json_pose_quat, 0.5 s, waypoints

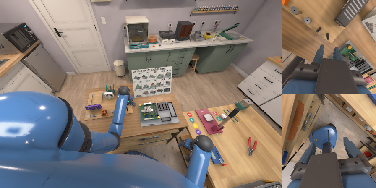R 300 -240 955, 0 0 -100, -26 -97 0, 94. L 465 279 984, 7 1 -100, 86 -52 5, 35. Base. Head 20 52. Camera 101 25 1703, 58 21 -79, 34 -94 0
{"right": {"position": [0.300, -0.240, 0.955], "rotation": [0.001, 0.991, -0.132, 0.000], "gripper": 0.094}, "left": {"position": [0.465, 0.279, 0.984], "rotation": [0.012, 0.870, 0.492, 0.030], "gripper": 0.035}, "base": [0.000, 0.000, 0.000], "head": [0.349, 0.909]}

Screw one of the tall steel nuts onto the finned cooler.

{"left": {"position": [0.429, 0.374, 0.981], "rotation": [0.007, 0.778, 0.628, 0.035]}, "head": [0.347, 0.909]}
